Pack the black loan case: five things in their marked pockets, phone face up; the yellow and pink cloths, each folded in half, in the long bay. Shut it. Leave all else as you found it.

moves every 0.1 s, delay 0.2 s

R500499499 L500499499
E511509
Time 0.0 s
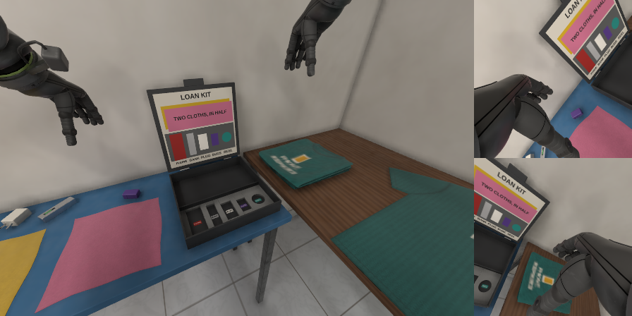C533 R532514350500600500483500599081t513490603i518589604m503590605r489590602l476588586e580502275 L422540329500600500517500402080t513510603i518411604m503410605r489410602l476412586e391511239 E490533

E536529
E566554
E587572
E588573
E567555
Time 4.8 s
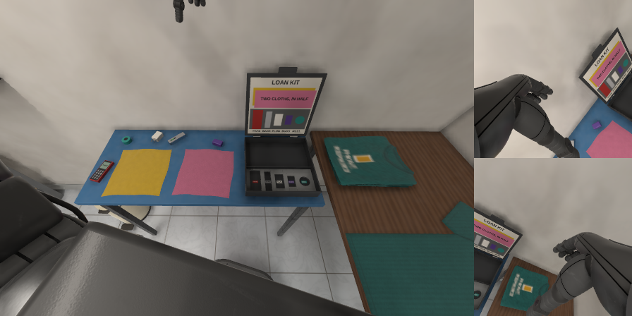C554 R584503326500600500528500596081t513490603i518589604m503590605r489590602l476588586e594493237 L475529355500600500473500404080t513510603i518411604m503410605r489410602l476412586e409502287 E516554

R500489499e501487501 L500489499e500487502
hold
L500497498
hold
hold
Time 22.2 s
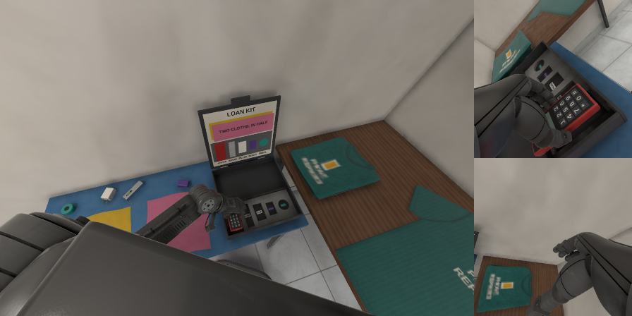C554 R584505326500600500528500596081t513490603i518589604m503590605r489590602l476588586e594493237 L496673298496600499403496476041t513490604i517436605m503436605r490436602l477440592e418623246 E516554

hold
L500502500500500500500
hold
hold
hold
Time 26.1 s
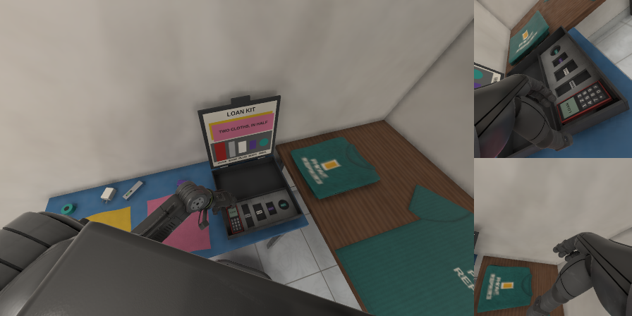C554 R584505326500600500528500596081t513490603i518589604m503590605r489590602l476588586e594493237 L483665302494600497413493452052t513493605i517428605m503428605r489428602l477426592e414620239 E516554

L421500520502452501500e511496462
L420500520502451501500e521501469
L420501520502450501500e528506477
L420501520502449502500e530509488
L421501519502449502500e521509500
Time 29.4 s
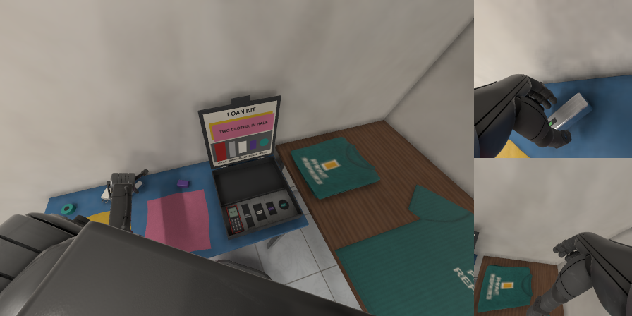C554 R584505326500600500528500596081t513490603i518589604m503590605r489590602l476588586e595493237 L382681330500600500586500448044t513489605i517433605m503433605r489432602l477431592e426625247 E516554

Lt500496500i500505500m500505500r500505500l500504500
Lt500496500i500505500m500505500r500506500l500504500
Lt500496500i500505500m500504500r500506500l500505500
Lt500495500i500505500m500504500r500506500l500504500
Lt500495500i500505500m500505500r500506500l500505500
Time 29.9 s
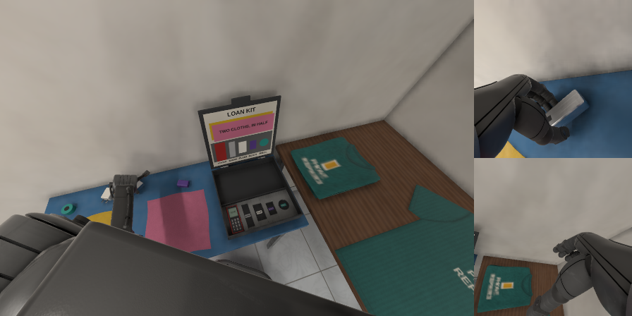C554 R584505326500600500528500596081t513490603i518589604m503590605r489590602l476588586e595493237 L382683330500600500586500448031t513484605i517440605m503440605r489440602l477437592e427625247 E516554

Lt500495500i500505500r500506500l500505500
Lt500499500i500501500m500505500r500504500l500505500
Lt500496499i500502500m500500499r500502499l500505500
Lt501488497i500505498m500501499r500503499
Lt501481495i500508498m500502499
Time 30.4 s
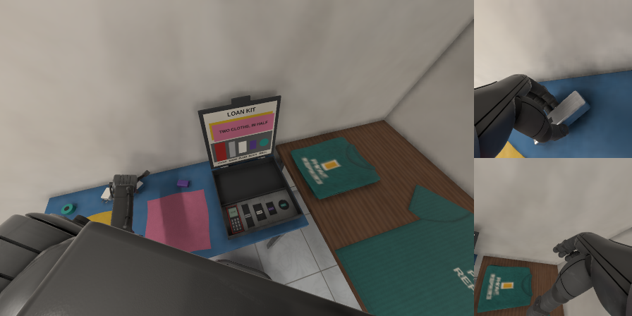C554 R584505326500600500528500596081t513490603i518589604m503590605r489590602l476588586e595493237 L382683330500600500586500448023t513481605i517444606m503445605r489446603l477445592e427625247 E516554

Lt501480494i500509497m500504499
Li500510497r501503499l500501500
Li500511497m500505499r501504499
hold
L500494499
L500485499
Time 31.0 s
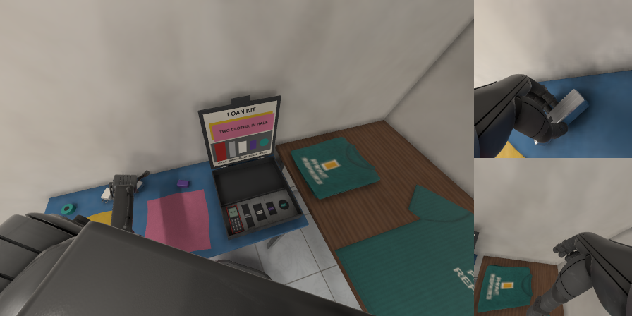C554 R584505326500600500528500596081t513490603i518589604m503590605r489590602l476588586e595493237 L382683330500600500586500448021t514478604i518444605m503445605r490446603l476448592e427625247 E516554

L502473498
L505462497500502500500
L515457496500506500500e494498485
L527459493500512500500
L543468490500519500500
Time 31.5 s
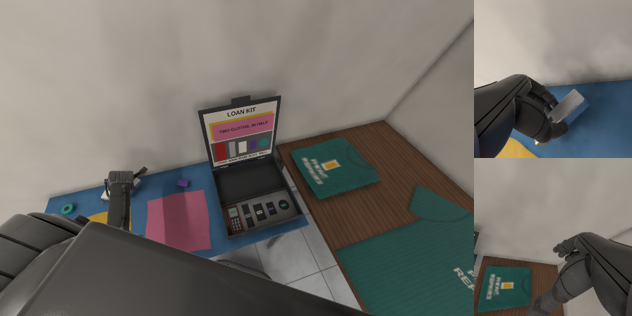C554 R584505326500600500528500596081t513490603i518589604m503590605r489590602l476588586e595493237 L383674329500600500585500448021t514478604i518444605m503445605r490446603l476448592e426625245 E516554

L558479487500527499500t499482495m501505498
L569489485500533499500
L574496483500537499500
L576499482500540499500e489489466
L576500482500542499500e482486472
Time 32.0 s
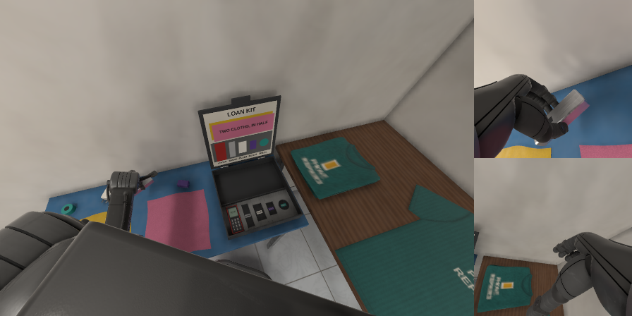C554 R584505326500600500528500596081t513490603i518589604m503590605r489590602l476588586e595493237 L403664326499600501564501423021t514479605i518445605m504445605r490446603l476448592e426624233 E516554

L577500482500544499500
L576500482500545499500
L577500482500546499500
L577500482499546499500
L577500481499546499500
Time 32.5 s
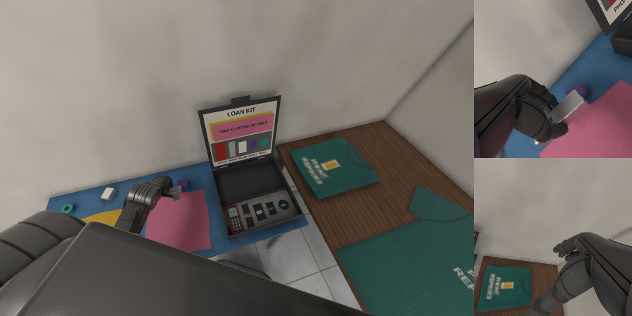C554 R584505326500600500528500596081t513490603i518589604m503590605r489590602l476588586e595493237 L434663319499600501509501400021t513479605i518445605m504445605r490446603l476448592e420619223 E516554

L576500481499546499500
L575500481500546499500
L575500482500545499500
L575500482500543498500
L575500482499542499500
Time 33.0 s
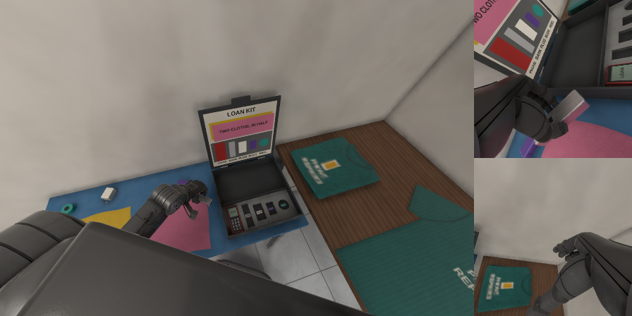C554 R584505326500600500528500596081t513490603i518589604m503590605r489590602l476588586e595493237 L466663312499600501446500416021t513479605i518445605m504445605r490446603l476448592e410617231 E516554

L573500482499540499500
L571502483499537499500
L563506485500531499500e533512537
L551512488500524499500e532511527
L537518491500517499500
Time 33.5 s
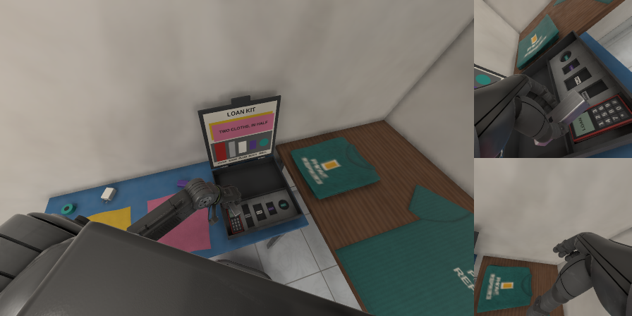C554 R584505326500600500528500596081t513490603i518589604m503590605r489590602l476588586e595493237 L496664305499600500409500457021t513479605i518445605m504445605r490446603l476448592e414621250 E516554

L525523494500512499500
L515525496500507499500
L508524497500504499500
L504519498
L502511499500501500500
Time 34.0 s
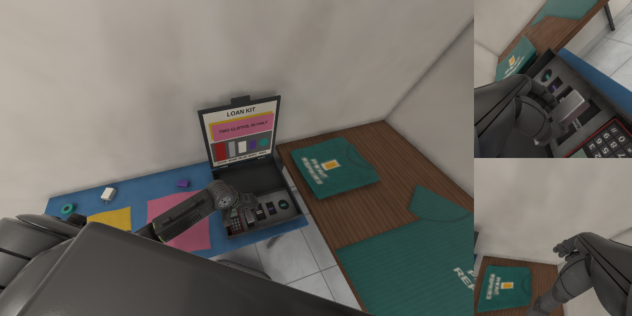C554 R584505326500600500528500596081t513490603i518589604m503590605r489590602l476588586e594493237 L509673303500600500403500477021t513479605i518445605m504445605r490446603l476448592e424624258 E516554

hold
L499501499
hold
hold
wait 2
L499502499
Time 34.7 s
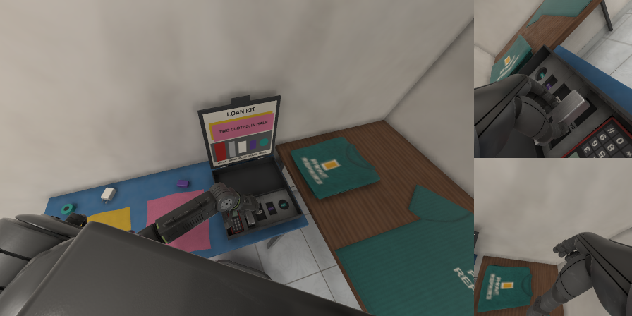C554 R584505326500600500528500596081t513490603i518589604m503590605r489590602l476588586e594493237 L510677302500600500402500479021t513479605i518445605m504445605r490446603l476448592e426624258 E516554

L499504499500501500500
L499505498
L499506499
L499506499
L500507499
L500506499
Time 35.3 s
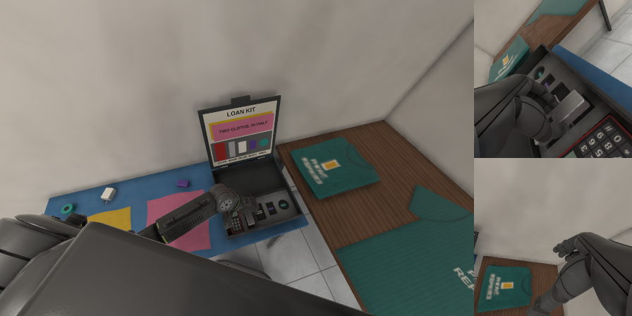C554 R584505326500600500528500596081t513490603i518589604m503590605r489590602l476588586e594493237 L510679302500600500402500479021t513479605i518445605m504445605r490446603l476448592e426624258 E516554

L500506499
hold
L499502499
hold
hold
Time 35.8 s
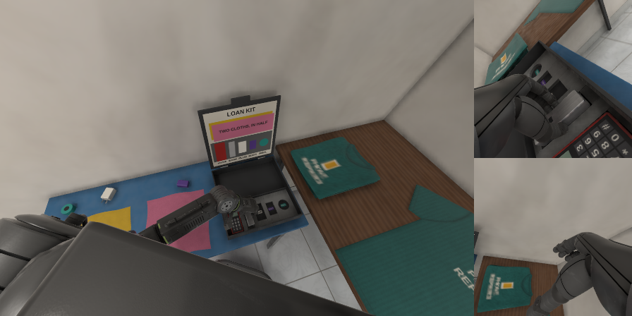C554 R584505326500600500528500596081t513490603i518589604m503590605r489590602l476588586e594493237 L510681302500600500402500479021t513479605i518445605m504445605r490446603l476448592e427624258 E516554

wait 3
L499500500
hold
hold
Lt499486497i499508498m500503499
L500500499t499495499i500503499m500501499r500501500
L501500499t500501500i500499500m500499500r500499500l500499500
Lt500501500i500499500m500499500r500498500l500498500
L501500500t500502500i500498500m500498500r500498500l500497500
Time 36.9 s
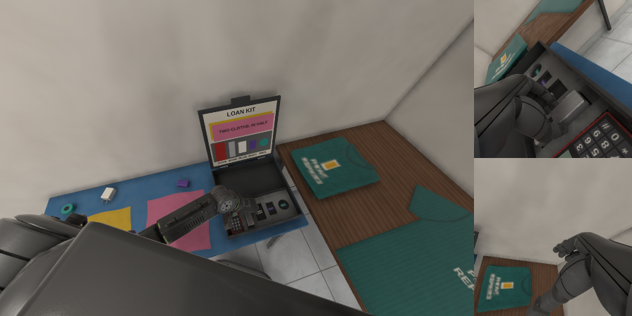C554 R584505326500600500528500596081t513490603i518589604m503590605r489590602l476588586e594493237 L510681302500600500402500479022t513479605i518444605m504445605r490446603l476448592e427624258 E516554

L501498500t500502500i500497500m500497500r500497500l500497500
L501489500t500505500i500493500m500494500r500493500l500493500
L499478500t499511499i500489500m500489500r500491500l499487500
L494466500501497500500t499515499i500486500m500485500r500486500l499481500
L485460501500494501500t499513500i500486500m500485500r500488500l500485499
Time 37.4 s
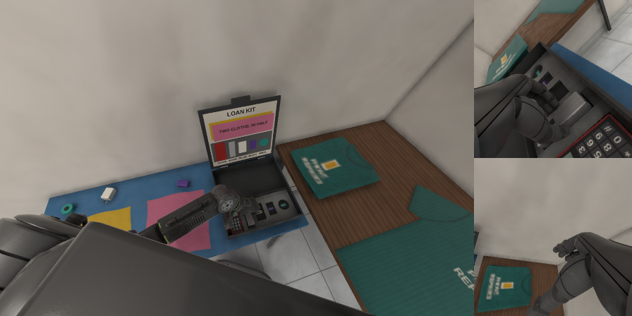C554 R584505326500600500528500596081t513490603i518589604m503590605r489590602l476588586e594493237 L510679303500600500402500479031t513484605i518439606m504440605r490441603l476442592e427625258 E516554

L469462503500488500500t500508500r500488499l502491499
L453469506500482500500l502496498e467490478
L438480508500475500500
L428489509500469500500
L423496510500465500500l499497499
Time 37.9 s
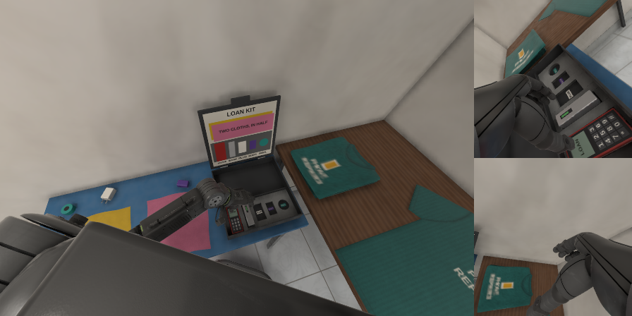C554 R584505326500600500528500596081t513490603i518589604m503590605r489590602l476588586e594493237 L500665304500600500406500465062t513498604i518423606m504423605r490424602l477425592e419622255 E516554

L421499510500462501500
L420500511500459501500e485484448
L420499511501457501500e497489446
L420500511501455501500
L419500510501453501500
